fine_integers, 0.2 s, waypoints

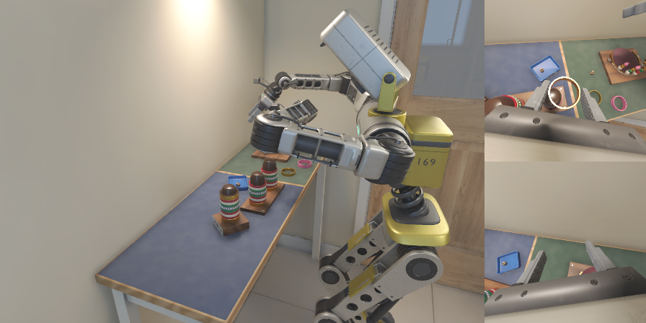R 540 -379 195, 66 13 -74, 21 -98 1, 76. L 395 -105 176, 57 -35 -74, -52 -85 0, 59. Base. Camera 190 1042 640, 24 -88 -41, -97 -25 -3
53999,-37928,19531,-28548,-3000,-10955,7585,39470,-10487,17563,26550,-7484,10245,5860,0,0,0

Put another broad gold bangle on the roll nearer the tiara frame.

54003,-37954,19532,-28554,-2998,-10954,7585,40003,-8681,16723,26719,-7309,10230,5583,-18,0,-1
